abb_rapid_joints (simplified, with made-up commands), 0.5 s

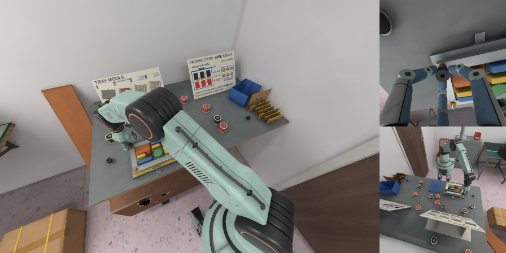R joints -32 49 68 -5 56 170, 517 335 888, 0 0 -100, -71 -71 0, 24, tips 0 -20 146, 18 9 145, -17 10 145. Torso joints 278. Base. Head -25 52. Camera 41 178 1521, 56 -26 -79, -42 -91 0
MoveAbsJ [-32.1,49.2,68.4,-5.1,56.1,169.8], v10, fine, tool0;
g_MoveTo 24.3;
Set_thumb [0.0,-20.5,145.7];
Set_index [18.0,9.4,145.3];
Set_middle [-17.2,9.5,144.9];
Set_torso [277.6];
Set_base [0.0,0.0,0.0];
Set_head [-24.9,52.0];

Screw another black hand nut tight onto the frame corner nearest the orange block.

MoveAbsJ [-32.1,49.2,68.4,-5.1,56.1,157.4], v10, fine, tool0;
g_MoveTo 29.8;
Set_thumb [0.0,-23.0,145.8];
Set_index [20.6,10.8,145.5];
Set_middle [-19.7,10.8,145.1];
Set_base [0.0,0.1,0.0];
Set_head [-25.0,51.9];
